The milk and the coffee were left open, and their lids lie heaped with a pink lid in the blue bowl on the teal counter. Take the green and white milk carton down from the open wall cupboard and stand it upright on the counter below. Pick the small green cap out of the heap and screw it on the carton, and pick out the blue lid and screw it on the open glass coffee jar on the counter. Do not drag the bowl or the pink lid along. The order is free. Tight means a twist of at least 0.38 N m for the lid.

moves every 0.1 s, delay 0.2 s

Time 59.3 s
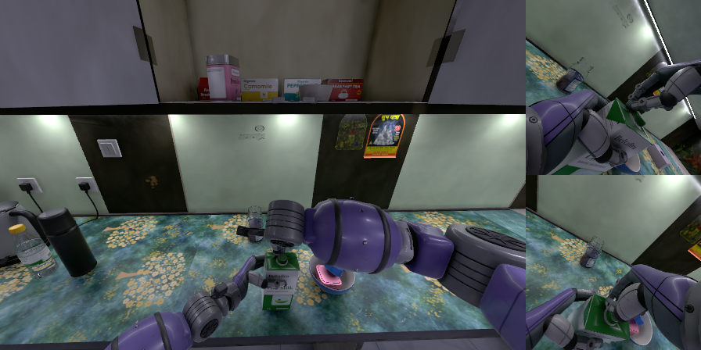C523 R512602340500600501520499598000t523549619i524560625m506558625r490541559e580558295 L513617339599514509510500400055t513492624i522423625m505421625r487420622e418603257

R501494500t489477503i500507500m500507500 Li499506499
R501493499499498500500t489472501i500512500m500512499 Lt501475496i499507499m500504499
R501495498499491500500t491477499m500511499 Lt501477497i499509499m500506499
R500498498500481500500t500493499m500507499 Lt500479497
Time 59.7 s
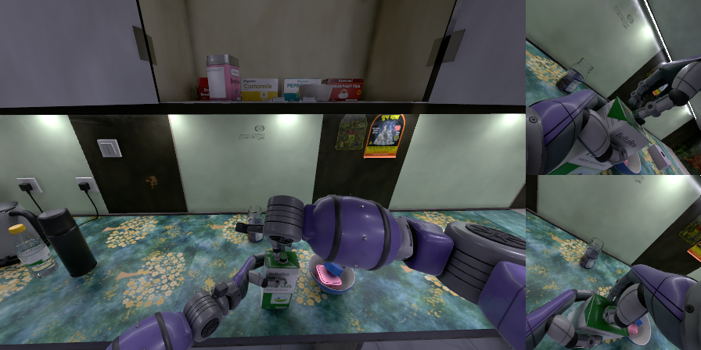C523 R512600340500600501520499598023t515527625i524564626m506566626r490540566e580557295 L513617340599514510510501401054t515489625i521420625m504419625r487418622e418603257

R501500499500469500500t504505500m500501500e525495488
R501501499500459500500t505509500
R501500499500454500500t503507500
R501500500499453501500
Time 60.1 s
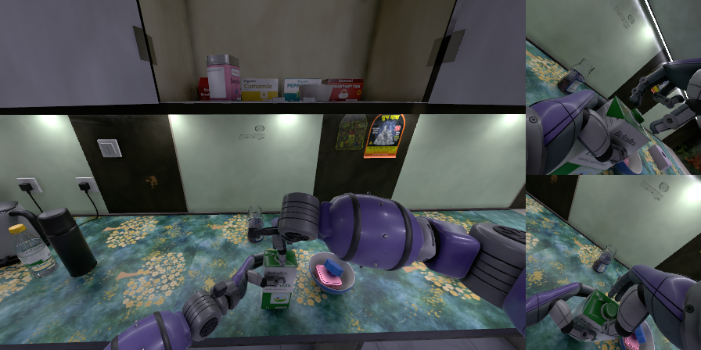C523 R512599340500600500488500599042t513516624i524572626m506574625r490540566e586556292 L512618340599514510510500401054t515488624i521419625m504419625r487418622e418602257

R500499501500461501500e515494491
R500499501500471501500
R500500500500484501500
hold
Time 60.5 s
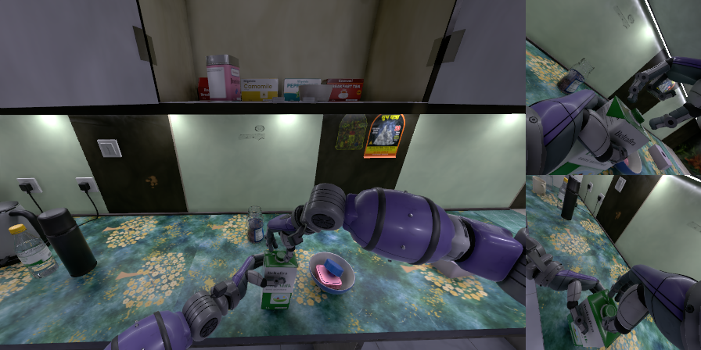C523 R512599339500600501434500575037t515521624i524572626m506573625r490540566e595554287 L512617340599514510510500401054t515488624i521419625m504419625r487418622e418602257

hold
R500501500500500500500
hold
hold
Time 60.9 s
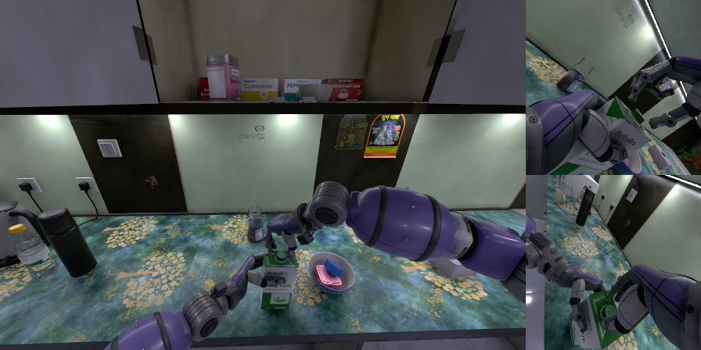C523 R512599340500600500428499569036t515521624i524572626m506573625r490540566e596553286 L512617340599514510510500401054t515488624i521419625m504419625r487418622e418602257

R502500500500500502500
R504501500500500503500
R505504500500500503500
R504508500500500503500
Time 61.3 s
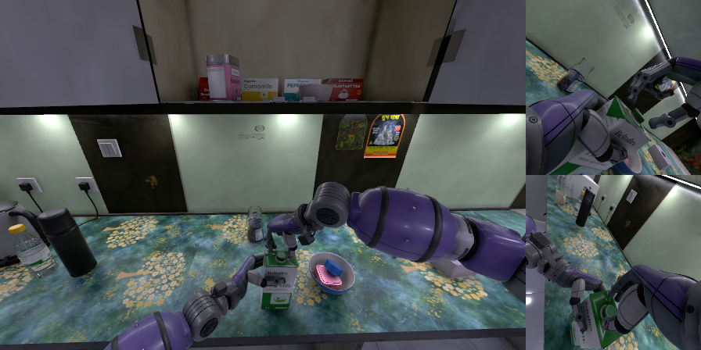C523 R513599340498600501427498569036t515521624i524572626m506573625r490540566e596553286 L512617340599514510510500401054t515488624i521419625m504419625r487418622e418602257

R502508500
R501506500t500501500i500497500m500498500
R500504500t500507500i500491500m500492500
Rt500511500i500489500m500488500
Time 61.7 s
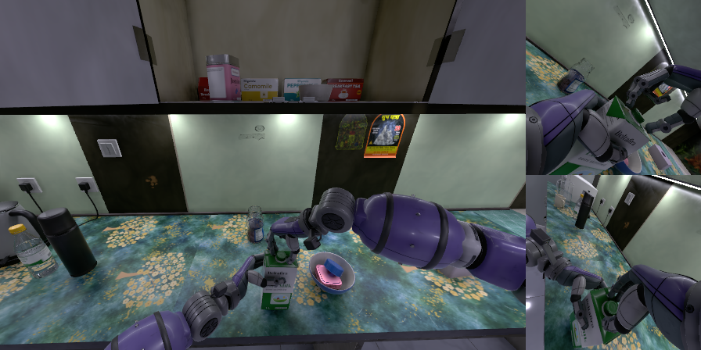C523 R514602340495600501428496569036t515521624i524572626m506573625r490540566e598555284 L512617340599514510510500401054t515488624i521419625m504419625r487418622e418602257

Rt500511500i500493500m500493500
Rt500501500i500495499m500499500
Rt501514495i498492497m499493496r500500499
Rt503530488i497484494m499485493r500500497 Lt498480497r501504499
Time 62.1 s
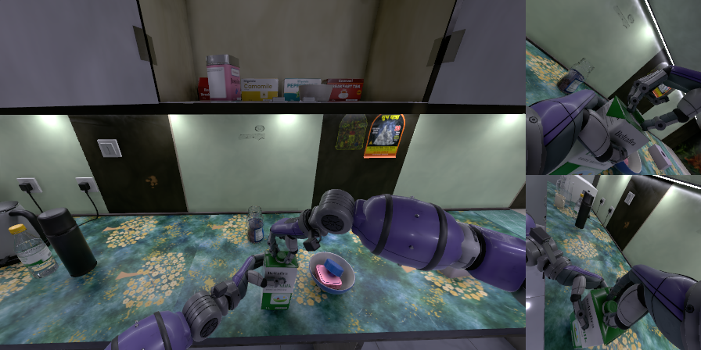C523 R514602340495600501428496569022t515528625i524564626m507565626r490540566e598556284 L512617340599514510510500401054t515488624i521419625m504419625r487418622e418602257

Rt505537483i497481492m499481491
R501500500500501500500t503530488i498485495m500485494r500500497
R501500500499506500500i497484494m500485493r500500497
R500500500499514500500t503530488
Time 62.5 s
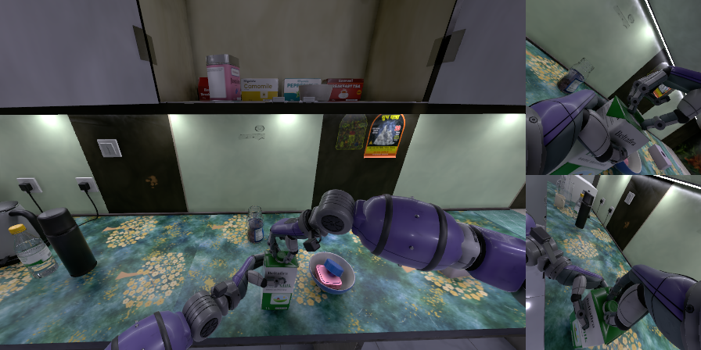C523 R514603339495600501428496569018t516530624i525562625m506564625r490540563e598556284 L512617340599514510510500401054t515488624i521419625m504419625r487418622e418602257

R500500500499524500500m499484493r500500497
R500500501498531500500
R500500501498529500500t507531487m499483493r500501497e489501508
R500500501499523500500t510533486m499481492
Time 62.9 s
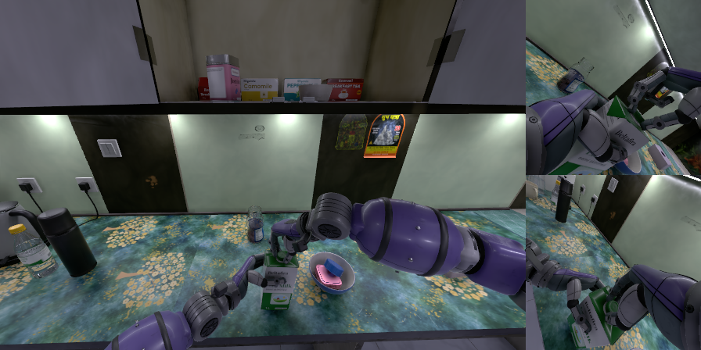C523 R514602339494600501447497585018t512530624i524560625m506565625r490540560e598557284 L513617340599514510510500400054t515488624i521419625m504419625r487418622e418602257

R500500500500513500500t512535484i497484494m499480491r500501498
R501500500500505500500t514534485i497486495r500501498
Rt515532486i497487495m499481491
Rt516530488i497489496m498482492r500501499
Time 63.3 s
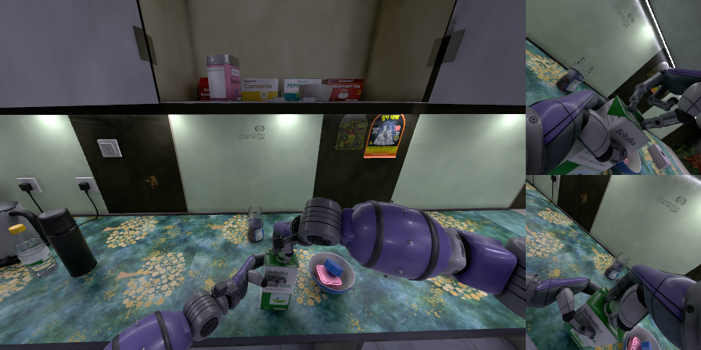C523 R514602340494600501471497596017t507530623i525559625m507565626r490541557e594557287 L513617340599514509510500400054t515488624i521419625m504418625r487418622e418602258

R500500501t513524492i498491497m498486494
Rt505509498i499497499m499494498
Rt499500500i500500499m501500500r500499500
Rt500499500i500501500m501501500
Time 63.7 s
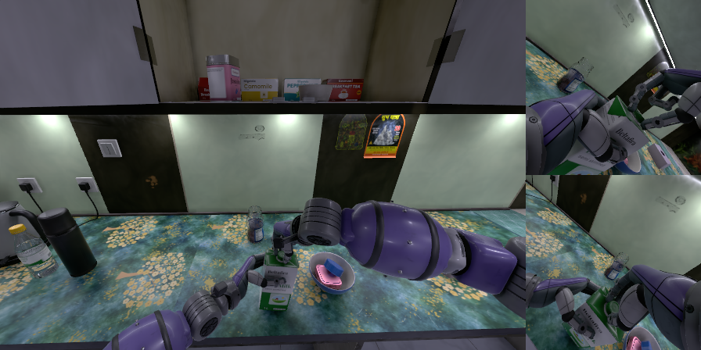C523 R514602340494600501471497596017t508530623i525559625m506565626r490542556e594557287 L513617340599514509509500400054t515487624i521419625m504419625r487418622e418602258

Rt500499500i500502500m501502500
Rt501499499i500503500m500502499
Rt502496499i500507500m500505499r500500501
Rt505490500i500514500m499509500r500499505
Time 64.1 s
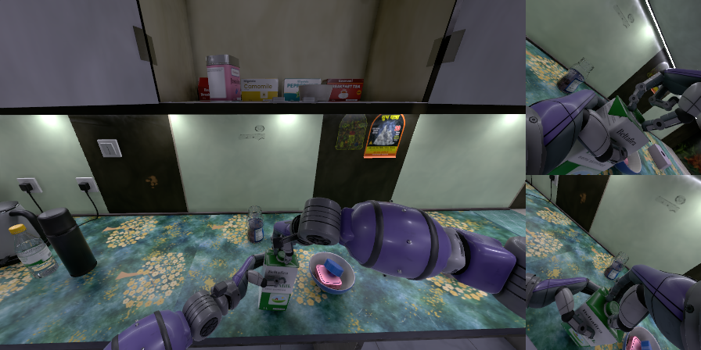C523 R514602340494600501471497596022t507527624i525561625m507567626r490541556e594557287 L512617340599514510510500400054t515488624i521419625m504419625r487418621e418602257

Rt506491501i499513500r500499505
Rt505494501i499508500m499504500r500499506
Rt503499501i499502501r500500505
Rt502500501r500500504
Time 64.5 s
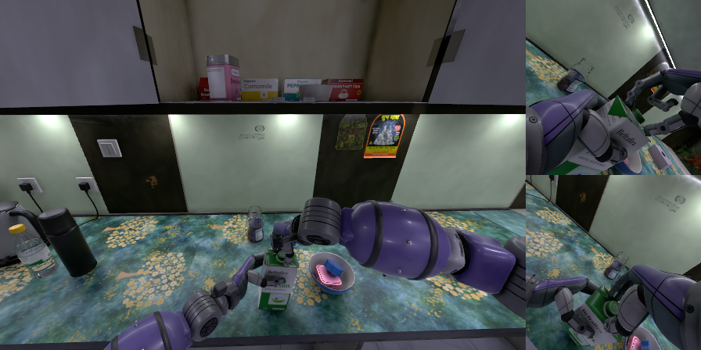C523 R514602340494600501472497596042t512519624i524575625m507576625r490540560e594557287 L512617340599514510510500401054t515488624i521419625m504419625r487418621e418602257

R500500500t501498500i500502500m500502500r500500503
R500496500t501492500i500508500m500507500
R500490500t501487500i500513500m500513500
R500479500t501487500i500513500m500513500
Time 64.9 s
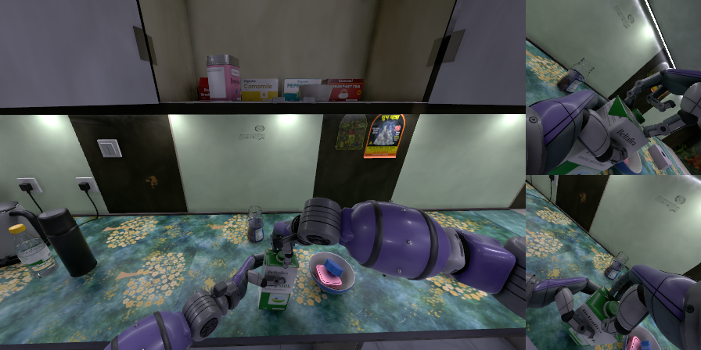C523 R514602340494600501472498596045t514517624i524576625m506577625r490540566e594557287 L512617340599514510510500401054t515488624i521419625m504419625r487418621e418602257

R502470501
R513469505501496500500t500496500 L499501500
R527472509502492500500 L498502500
R542479514503488501500 L496502500
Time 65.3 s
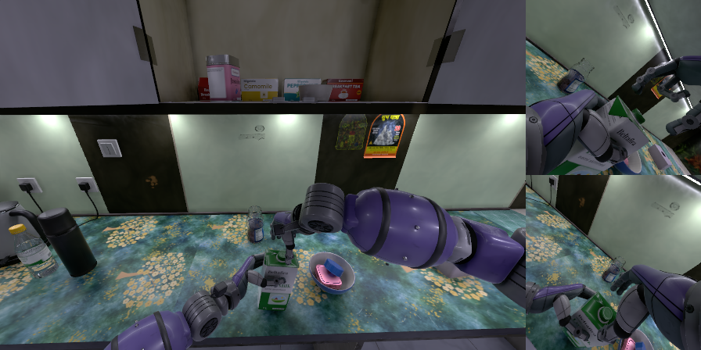C523 R514593340494600501471497596072t515503624i524591625m506591625r490540566e594554288 L512617340599514510510500401054t515488624i521419625m504419625r487418621e418602257

R550482517504485501500e533489471 L494503500
R554485518505484502500e530490470 L493503500
R555484519505484502500 L494503500
R555484519505484501500 Lt496480497i500511499
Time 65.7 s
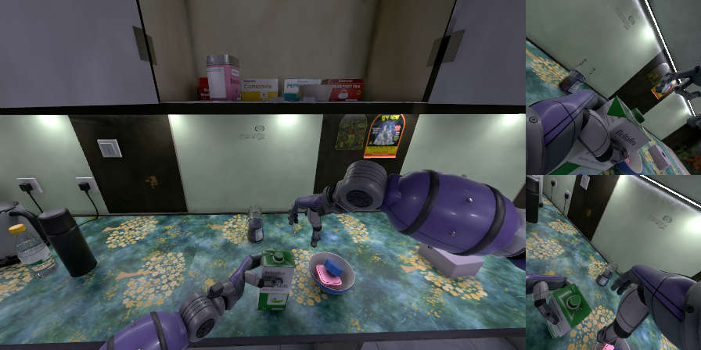C523 R531584346493600505454492589074t515502624i524591625m506591625r490540566e605549279 L510618340599514510510500401054t516488624i521419625m504419625r487418621e416601257

R556484519505483501500 Lt497484498i500509499m500506499r500503500
R552486518505484501500 Lt499494500i500503500m500502500r500501500
R549487517504485501500 Lt500501500i500499500m500499500r500499500
R536490513503488501500 Lt500501500
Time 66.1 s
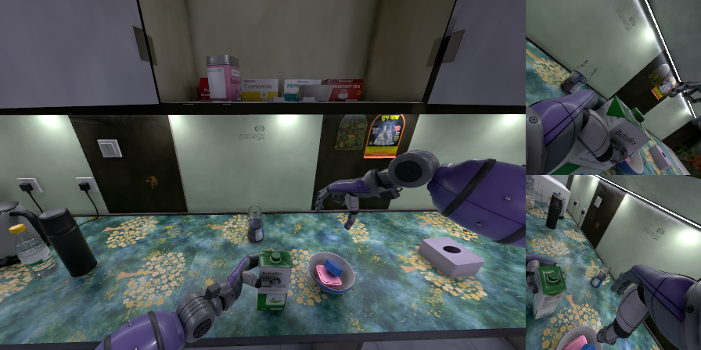C523 R554578354489599510436485575074t515502625i524591625m506591625r490540566e613547270 L509618340599513510510500401054t516488624i521419625m504419625r487418622e415600257

R523493508502492501500 Lt500501500i500498500m500498500r500498500
R510497503 Lt500501500i500498500m500498500r500498500
R504499501501499499500 Lt500504500i500495500m500495500r500495500
Lt500510500i499489500m500490500r500490500
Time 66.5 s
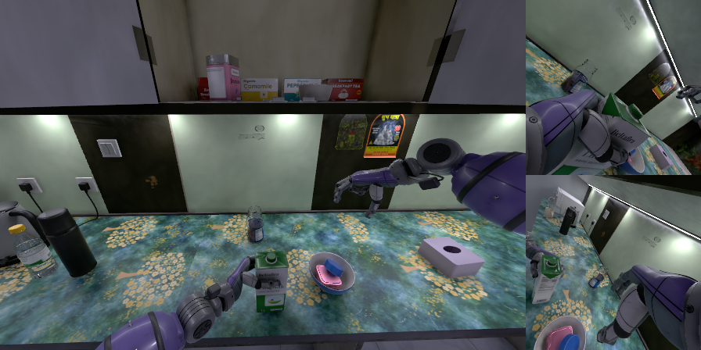C523 R567574358485598512426481564074t515502625i524591625m506591625r490540566e613548270 L509619340599514510510500401059t516491624i522417625m504417625r487416622e415601257

Lt499517499i499482499m500486500r500486500
Lt500522497i499478497m500484500r500487500
L500500500t500521495i500485497m500487500r500487500
L495499500t500514494i500496499r500492500
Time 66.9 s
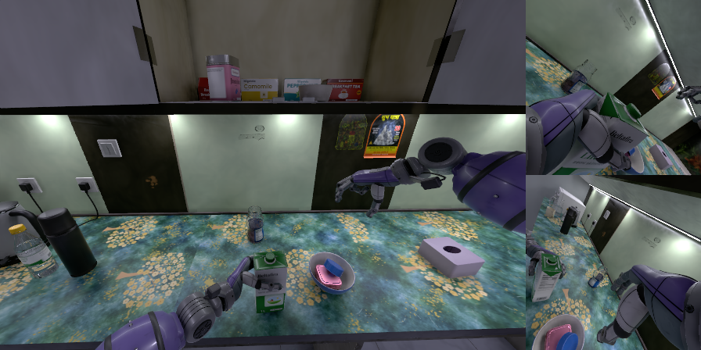C523 R567574358486598512425481564074t515502625i524591625m506591625r490540566e613548270 L509618340599514510510500401087t515504624i521401625m504404626r487404622e415601257

L488499499t500506496i500503501r500495500
L476498498t500501499
L465498496t501494504
L457497496t501492504
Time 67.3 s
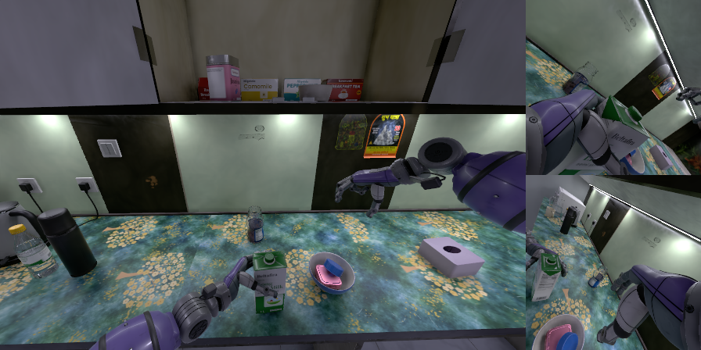C523 R567574358486598512425481564074t515502625i524591625m506591625r490540566e613548270 L506618339599514510510500401096t515521618i521393624m504394626r487393622e413599257

L455496497
L461492507500498500500t499496502
L469487519500496501500
L478481533499494501500
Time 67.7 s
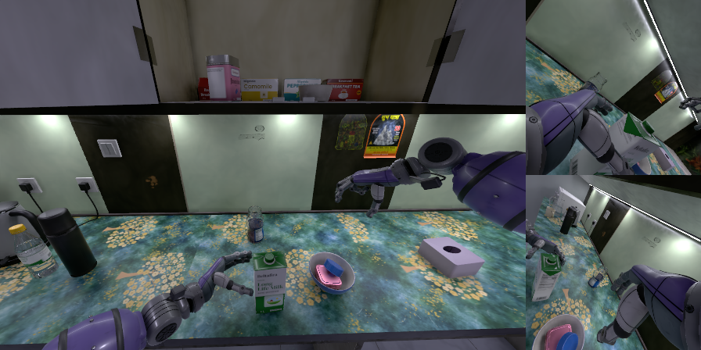C523 R567574358486598512425481564074t515502625i524591625m506591625r490540566e613548270 L488617338598514510511500401096t516514622i521394624m504394626r487393622e400589256

L484475544499492501500
L488473550499491502500
L489474550500490502500
L488473551500490502500
